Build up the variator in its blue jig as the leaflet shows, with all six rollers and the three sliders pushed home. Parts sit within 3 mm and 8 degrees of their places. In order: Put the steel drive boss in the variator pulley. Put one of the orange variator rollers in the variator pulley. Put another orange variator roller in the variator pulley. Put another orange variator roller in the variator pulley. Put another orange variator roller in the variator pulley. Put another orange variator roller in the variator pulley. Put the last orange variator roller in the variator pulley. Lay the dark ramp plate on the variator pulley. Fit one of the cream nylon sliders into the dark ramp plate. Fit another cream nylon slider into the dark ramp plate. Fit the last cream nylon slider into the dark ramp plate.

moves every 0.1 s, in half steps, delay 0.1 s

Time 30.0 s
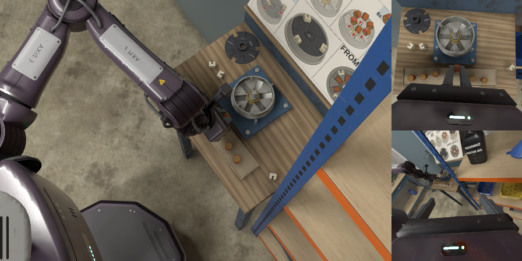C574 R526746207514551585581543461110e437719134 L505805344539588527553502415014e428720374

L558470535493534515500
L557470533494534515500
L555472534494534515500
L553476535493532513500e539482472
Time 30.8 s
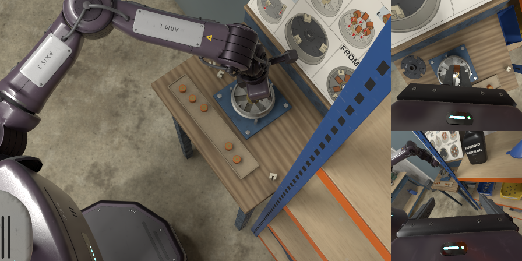C574 R526746207514551585581543461110e437720134 L529800358526597502511500401014e438715367

L503518505
L496504502
hold
hold
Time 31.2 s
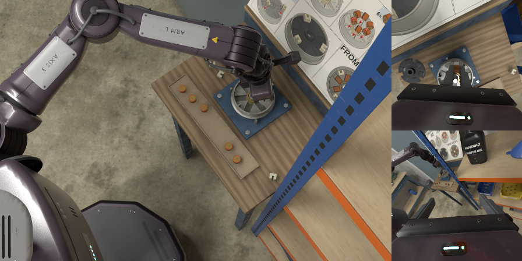C574 R526746207514551585581543461110e437720134 L530803359526597503510500401014e440717365

hold
L497510499500502500500
L496520500
L496524500
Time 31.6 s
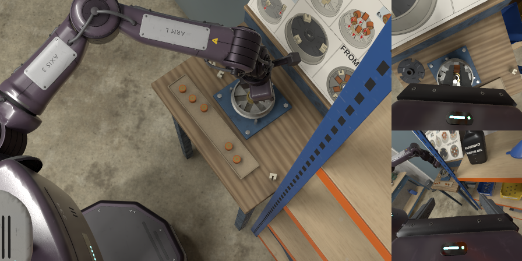C574 R526746207513551585581543461110e437720134 L530805359526597503509500400014e440718365

L496524502
L496524500
L496520500
L497512499
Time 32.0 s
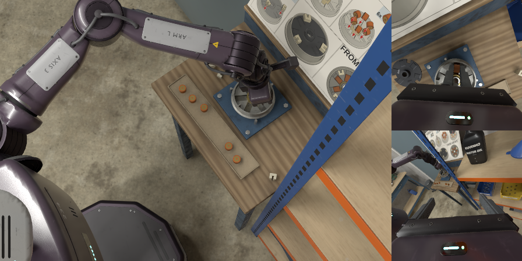C574 R526746207513551585581543461110e437720134 L529810359526597502509500400014e440721365

hold
hold
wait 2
L496498502
L496496502
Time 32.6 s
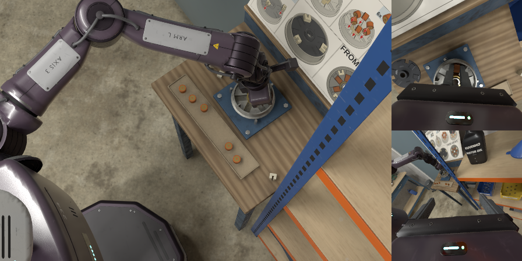C574 R526746207513551585581543461110e437720134 L529812359526597503509500400014e441721365

hold
L498498501
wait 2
L496498502500500500510
L496498502500500500504
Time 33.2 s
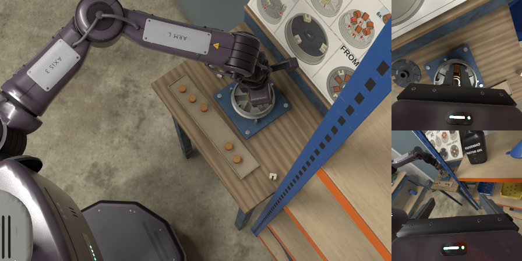C574 R526746207514551585581543461110e437720134 L530811359526597503509500400014e441721365

hold
hold
hold
hold
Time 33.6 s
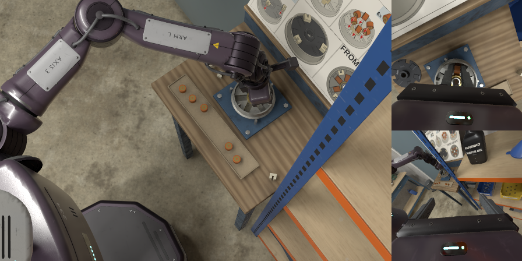C574 R526746207513551585581543461110e437720134 L529811359526597503509500400018e441721365

hold
hold
L497492499
L497484499
L497474499
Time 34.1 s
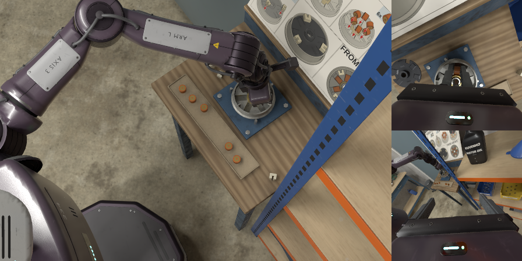C574 R526746207513551585581543461110e437720134 L529811359526597503509500400018e441721365

L496466500
L493452495500502496500
L485444485500504491511
L472464470499508482500
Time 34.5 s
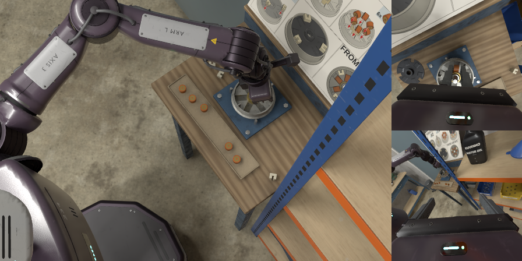C574 R526746207513551585581543461110e437720134 L529803358527596502509500400018e439717366

L459494454497512474500
L455512447497514470500
L457520446496514468500
L458524443496514468500
